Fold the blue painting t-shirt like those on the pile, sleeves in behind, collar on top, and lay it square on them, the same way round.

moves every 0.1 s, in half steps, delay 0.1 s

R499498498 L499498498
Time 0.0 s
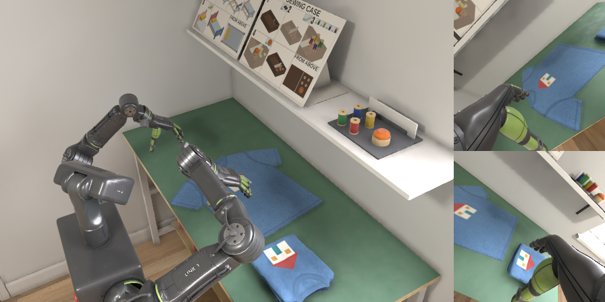C537 R487744520499600500590501544096t515488623i521606624m504606625r487607622l472604602e497706440 L430751606500600500410500456096t515512623i521394624m504394625r487393622l472396602e350751586

B500503500
B500510500
R499498498 L499498498 B500520500
B500530500
B500539500
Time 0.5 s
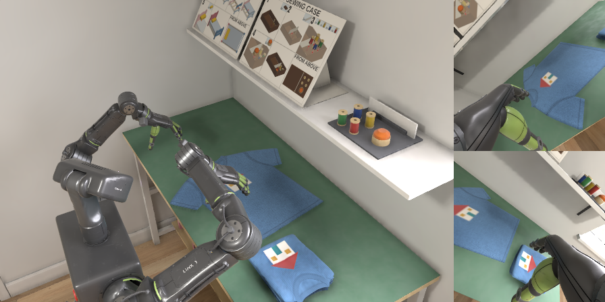C537 R485743524499600500590501544096t515488623i521606624m504606625r487607622l472604602e495706444 L427751610500600500410500456096t515512623i521394624m504394625r487393622l472396602e349751589

B500546500
B500551500
B500554500
B500554500
B500554500
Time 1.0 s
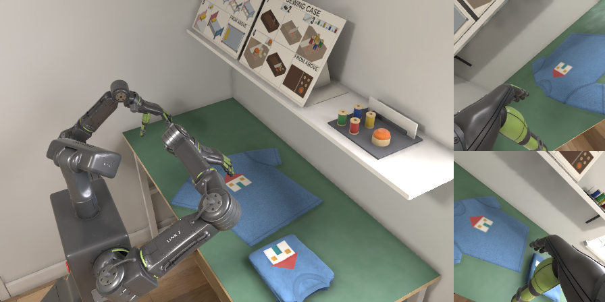C537 R472744549499600499590501544096t515488623i521606624m504606625r487607622l472604602e484706466 L415751635500600500410500456096t515512623i521394624m504394625r487393622l472396602e337751612

B500550500
B500546500
B500540500
B500532500
B500523500
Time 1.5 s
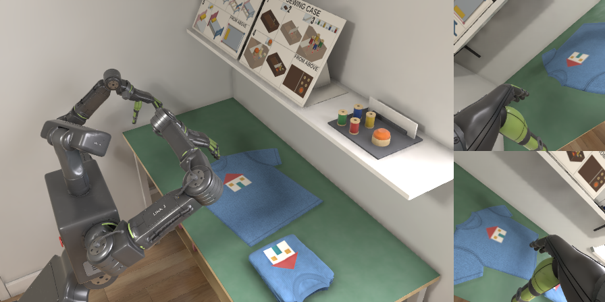C537 R461744572499600499590501544096t515488623i521606624m504606625r487607622l472604602e473706490 L404751658500600500410500456096t515512623i521394624m504394625r487393622l472396602e326750636

B500513500
hold
hold
hold
hold
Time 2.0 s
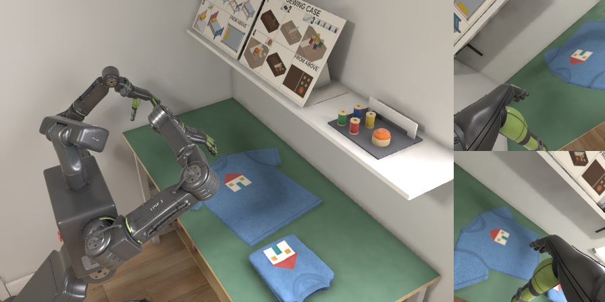C537 R460743575499600500590501544096t515488623i521606624m504606625r487607622l472604602e470706495 L403751662500600500410500456096t515512623i521394624m504394625r487393622l472396602e323750642

hold
hold
hold
hold
R500498496 E499500
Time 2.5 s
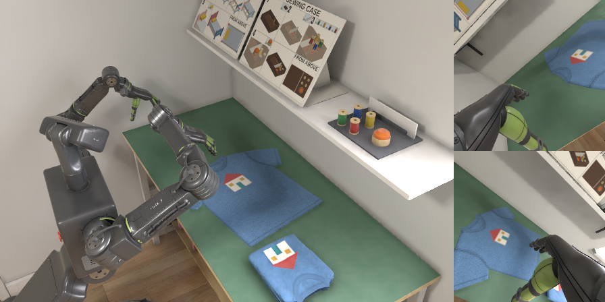C537 R459744576499600499590501544096t515488623i521606624m504606625r487607622l472604602e470706496 L402751662500600500410500456096t515512623i521394624m504394625r487393622l472396602e323751642

L499498498 E486500
E458500
E426500
E404500
E399500
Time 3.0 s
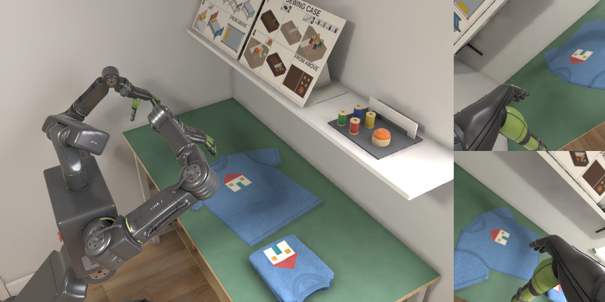C537 R459744576499600499590501544096t515488623i521606624m504606625r487607622l472604602e470706496 L402751663500600500410500456096t515512623i521394624m504394625r487393622l472396602e323751642

E415500
E447500
hold
hold
hold
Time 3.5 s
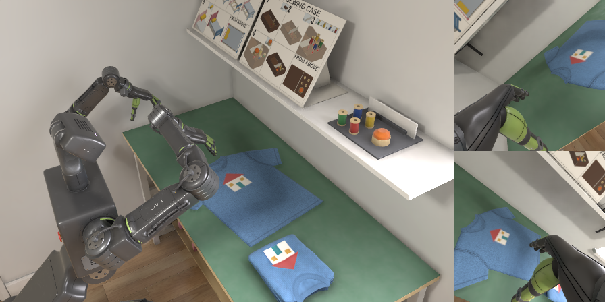C537 R459744576499600499590501544096t515488623i521606624m504606625r487607622l472604602e470706496 L402751662500600500410500456096t515512623i521394624m504394625r487393622l472396602e323751642

hold
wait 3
R498500499501500503500
R492504502503500507500
R483508506507502516500e503504499
R475512511512502523500e504504498
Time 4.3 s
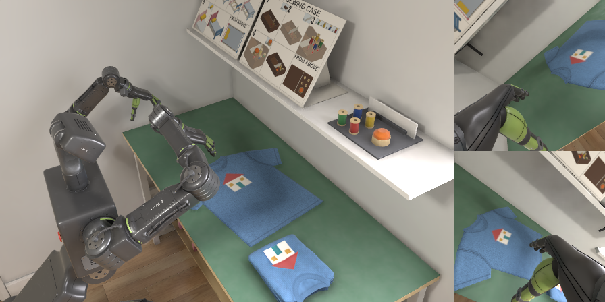C537 R458744577495600501590504544096t515488623i521606624m504606625r487607622l472604602e470707496 L402751662500600500410500456096t515512623i521394624m504394625r487393622l472396602e323751642

R467514513514504532500e508510495
R459516515516506540500e509516496
R449512519518508548500e510518495
R443506522520512556500e511518493
R436496522521516566500e512520491
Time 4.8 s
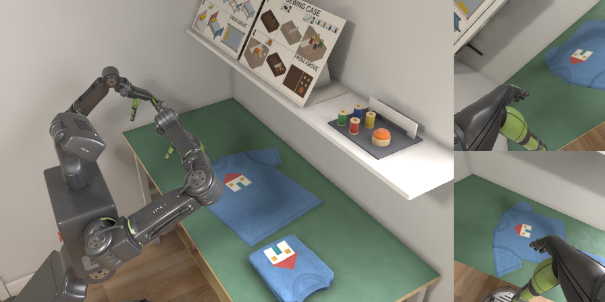C537 R445748582461591516586530541096t515488623i521606624m504606625r487607622l472604602e472710495 L402751662500600500410500456096t515512623i521394624m504394625r487393622l472396602e323751642

R432486524520522575500e513524489
R433472525518526583500e514528488
R441454525514530593500e515530486
R454438526512536600500e516534484
R472424527508542607500e517538482
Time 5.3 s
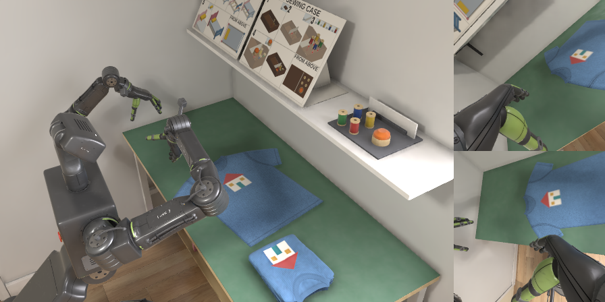C537 R426739591417535544551580532096t515488623i521606624m504606625r487607622l472604602e476717491 L402751662500600500410500456096t515512623i521394624m504394625r487393622l472396602e323751642

R492414528502544613500e516536481
R523408528498544620500e515538479
R554410527494546627500e514542480
R585422525489546631500e513544478
R614438519487546634500e512542477
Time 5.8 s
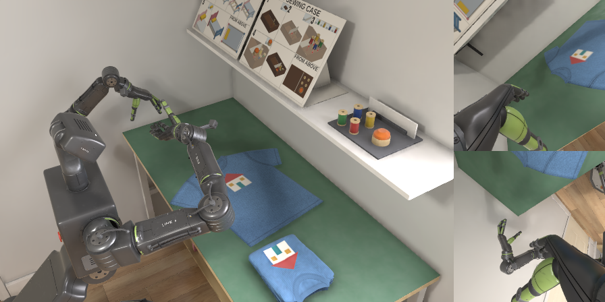C537 R433713601453456577460588527096t515488623i521606624m504606625r487607622l472604602e480726485 L402751662500600500410500456096t515512623i521394624m504394625r487393622l472396602e323751642

R637464512486546636500e510542476
R654492504486546636500
R662522494485544633500
R665548482487546630500
R658572469491548625500
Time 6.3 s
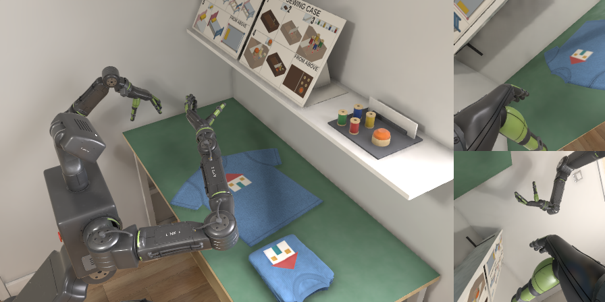C537 R477711603549471582414500551096t515488623i521606624m504606625r487607622l472604602e483737478 L402751662500600500410500456096t515512623i521394624m504394625r487393622l472396602e323751642

R646594455492550619500
R627608443492550611500
R605616434492550603500
R586620426490550594500
R566620421490550587500
